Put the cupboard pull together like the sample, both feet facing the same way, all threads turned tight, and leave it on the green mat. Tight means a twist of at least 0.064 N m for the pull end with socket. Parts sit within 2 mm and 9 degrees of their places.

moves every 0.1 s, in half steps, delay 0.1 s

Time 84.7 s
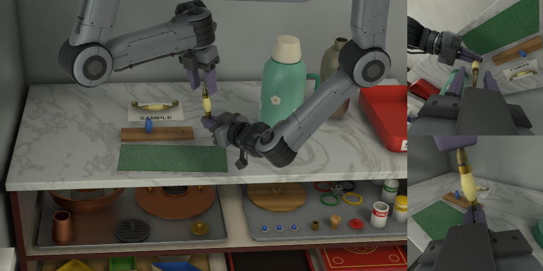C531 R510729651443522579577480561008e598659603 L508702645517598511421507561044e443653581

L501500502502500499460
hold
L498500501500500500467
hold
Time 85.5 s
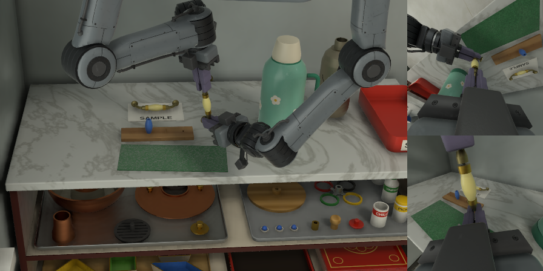C531 R510729651443522579577480561008e598659603 L508702646518598512421507561007e445653580

L500500500515586510500
L499500498518602514500
L498500501518606514500
L496500501518606514500
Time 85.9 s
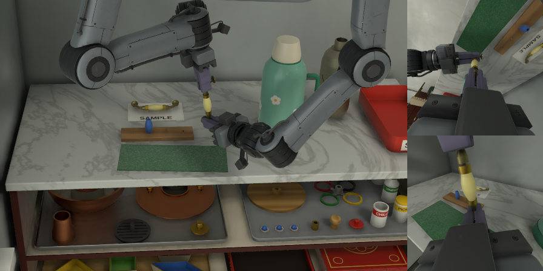C531 R510729651442521579577480561008e598659603 L509701646518598512464495593007e444652577

L500500500520606513500
L498502501520606513500
L498500501520606513500
L498500501520606513500
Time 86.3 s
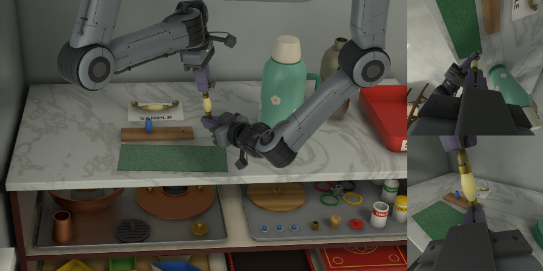C531 R510729651442521579577480561008e598659603 L508701646518598511544482588007e445650570

L498502501520606513500
L499500502520606513500
L499500502520606513500
L499500502520606513500
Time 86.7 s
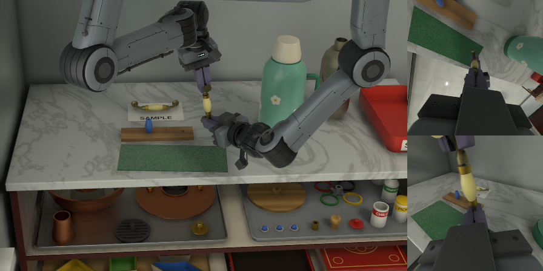C531 R510729651443521579577480561008e598659603 L508702646518598511595480524007e447648566

L498500501520604513500
L498500501520604513500
L498500501520606513500
L500500500520606513500
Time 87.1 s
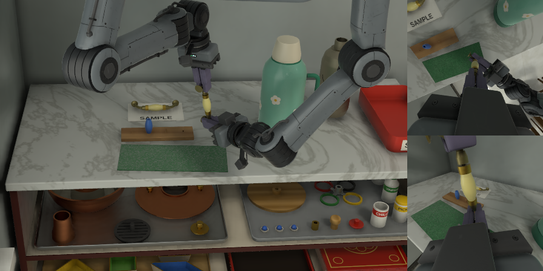C531 R510729651443521579577480561008e598659603 L508702646518598511583492445007e449648564

L498500501518606514500
L498500501518606514500
L498500501520606513500
L498500501520606513500
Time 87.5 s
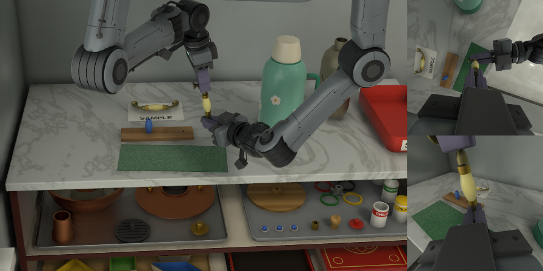C531 R510729651443521579577480561008e598659603 L509702646518598511516508402007e454648562

L497500503520606513500
L499500502520606513500
L499500502521606515500
L499498502521606515500
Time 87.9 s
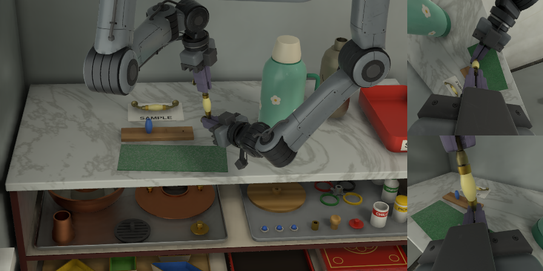C531 R510729651443522579577480561008e598659603 L509702646518598511439520424007e460649562

L497498503520606513500
L499498502520604513500
L499500502520604513500
L497498503520606513500e502504508
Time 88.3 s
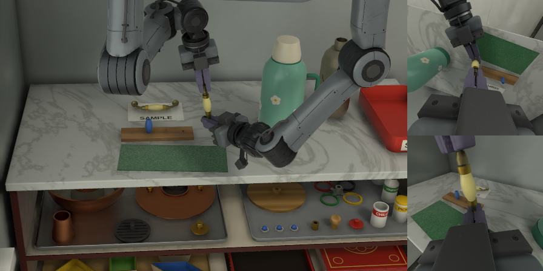C531 R510729651443521579577480561008e598659603 L509702645518598511402518496007e466650565

L499498502520600511540e488502501
L498498501512560507540
L499498502505520503540
L501498502502502501540
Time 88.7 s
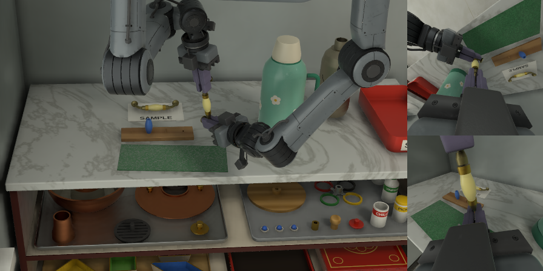C531 R510729651443521579577480561008e598659603 L508702645518598511420508559007e468651565

L501498502501500502540
L498500501500500500540
L502500499500500500537
L500500500
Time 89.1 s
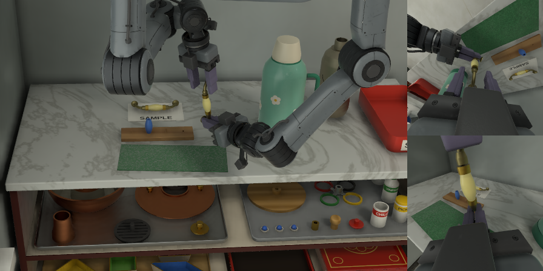C531 R510729651443522579577480561008e598659603 L508702646517598512421507561047e467651566

hold
hold
L500500500498492499500
L500500500492454494500
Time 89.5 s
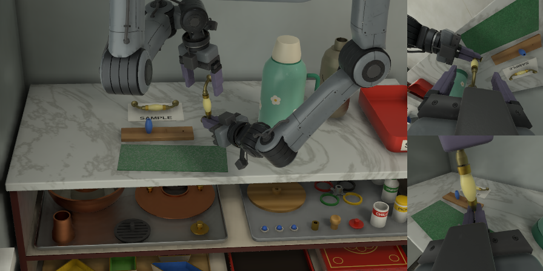C531 R510729651443522579577480561008e599659603 L508702646517598512421506561083e466651566

L500500500485414490500
L498500501482396488500
L502500499482394488500
L498500501482394488500
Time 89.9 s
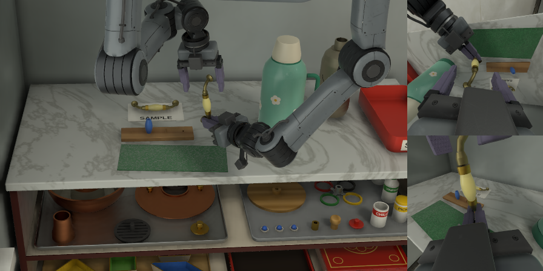C531 R510729651443522579577480561008e598659603 L508702646517598511402516509083e462650565

L500498500482392486500
L500498500482394486500
L500500500482396488500
L500500500480396489500
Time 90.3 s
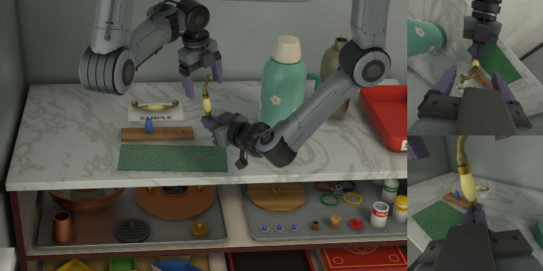C531 R510729651443522579577480561008e599659603 L508701646518598512429521432083e457649563

L498500501480394489500
L502500499482394488500
L500500500482394488500
L498500501482394488500
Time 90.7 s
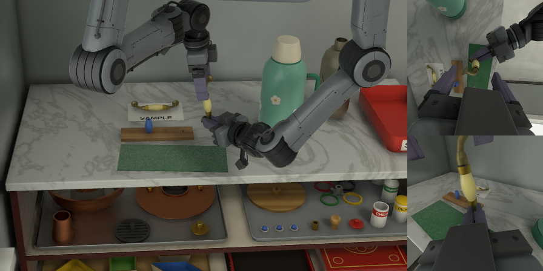C531 R510729651443522579577480561008e599659603 L508702646517598511503511401083e451648563

L500500500482394488500
L499500502482394488500
L501500502482394486500
L502500499480394487500
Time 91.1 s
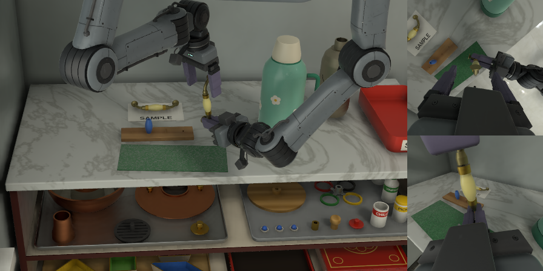C531 R510729651443521579577480561008e599659603 L508702646517598512575495434083e447648565

L501500498480394487500
L498500501482394488500
L498500501482394488500
L500500500480394489500
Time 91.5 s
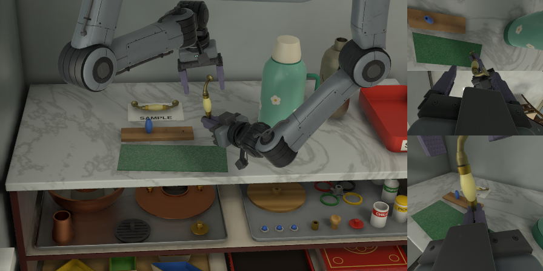C531 R510729651443522579577480561008e599659603 L508702646518598512598481511083e445649567

L502500499480394489500
L501500502482394488500e494512533
L498500501482394488500
L500500500480394487500
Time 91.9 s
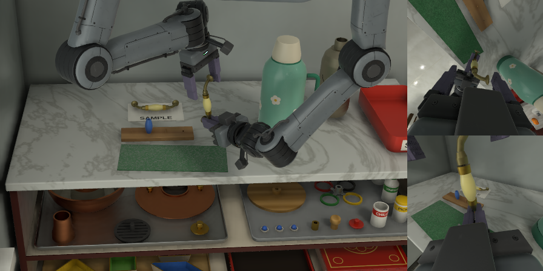C531 R510729651443521579577480561008e598659603 L508702646517598512556480581083e443651574

L498500501480394487500
L502500499482394488500
L499500502483394490462e486510535
L498502501480394489500e495504514
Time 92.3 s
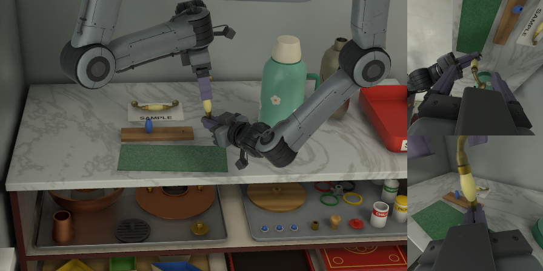C531 R510729651443522579577480561008e598659603 L509701646518598512477492597083e444653580

L501502498480402489500e500500500
L500500500490440492500
L499498502497480497500
hold
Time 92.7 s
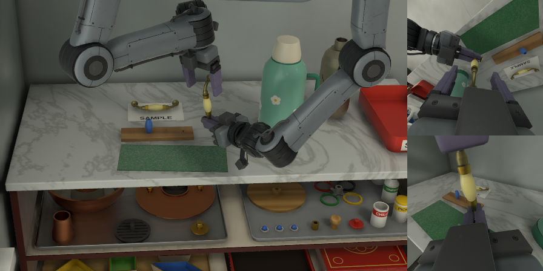C531 R510729651443522579577480561008e598659603 L508702646517598512422506562071e444653581

L500500500500500500460
L500500500501500502460
L499500498501500502469
hold
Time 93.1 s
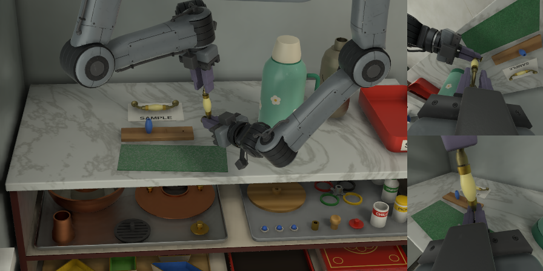C531 R510729651443522579577480561008e598659603 L508701646517598512421507560016e443653582

hold
hold
hold
hold
L500502500507546504500
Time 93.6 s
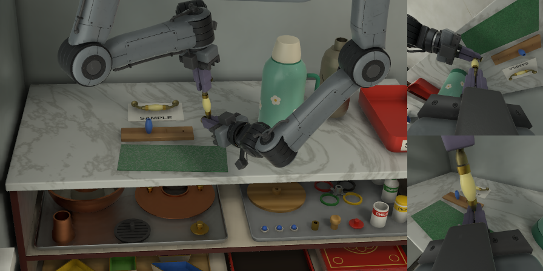C531 R510729651443522579577480561008e598659603 L508701646517598512421506560007e442653582

L500502500515592510500
L500500500518606512500
L498500501520606513500
L498500501520606513500
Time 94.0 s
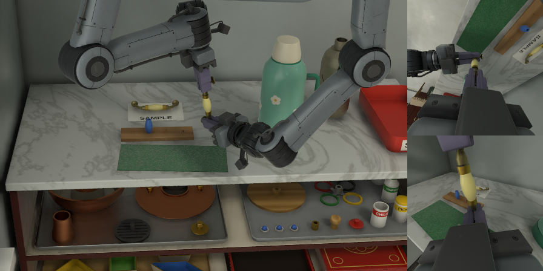C531 R510729651443522579577480561008e598659603 L508701646518598511464496593007e444652576

L498502501518606514500
L499502502518606514500
L499502502520606513500
L498500501520606513500
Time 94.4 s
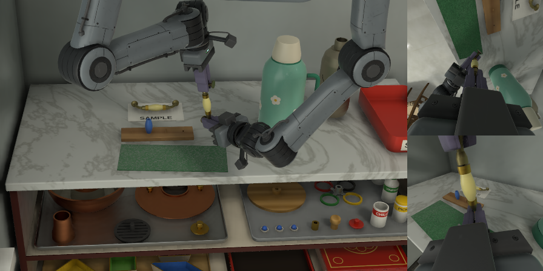C531 R510729652443521579577480561008e598659603 L509701646518598511544482588007e446650570

L498500501520606513500
L497500503520606513500
L499500502522606513500
L499500502522606513500
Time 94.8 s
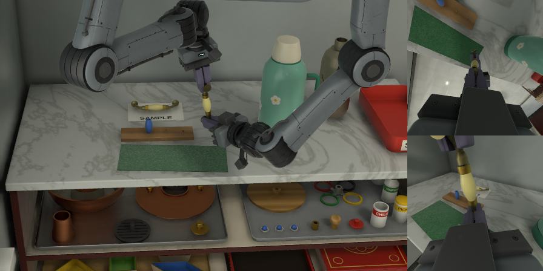C531 R510729652443521579577480561008e598659603 L508701646518598510595480525007e447648566

L499500502520606513500
L501500502520604511500
L501500502520606511500
L500500500520606513500
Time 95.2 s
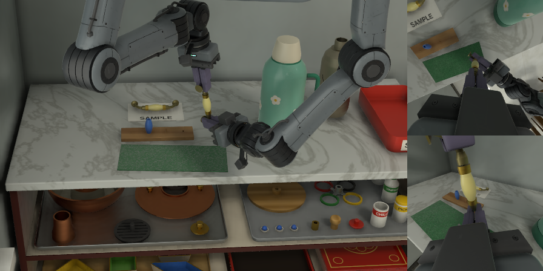C531 R510729652443521579577480561008e598659603 L508701646517598511583491445007e450648563

L499500502520606513500
L499500502520606513500
L500500500520604511500
L498500501520606513500
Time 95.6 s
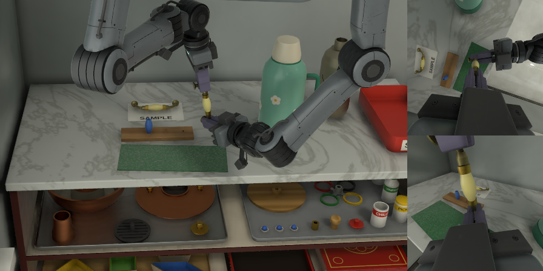C531 R510729651443521579577480561008e598659603 L508701646517598511516508402007e454648563

L498500501520606513500
L499500502520606513500
L501500502518606514500
L499500502521606515500
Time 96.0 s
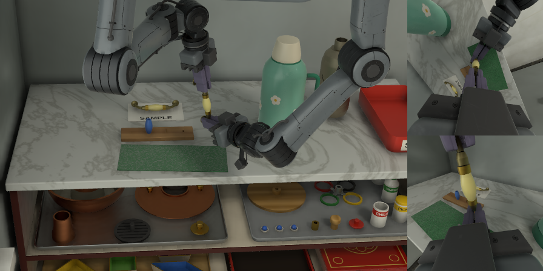C531 R510729651443521579577480561008e598659603 L508701646518598512439520423007e459649563

L499500502520606513500
L496500501520606513500
L500500500520604513500e511506510
L496500501520606513500e501504504
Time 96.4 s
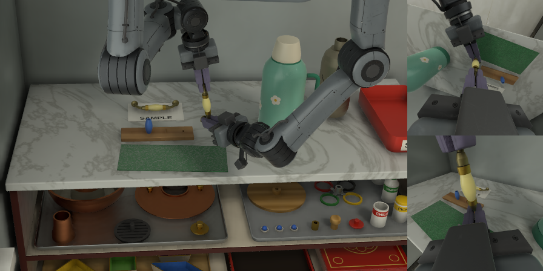C531 R510729651443521579577480561008e598659603 L509702646518598511402518496007e466651565

L499498502518598512540e496502501
L499498502513560509540
L499500502505520503540
L497500503501504502540
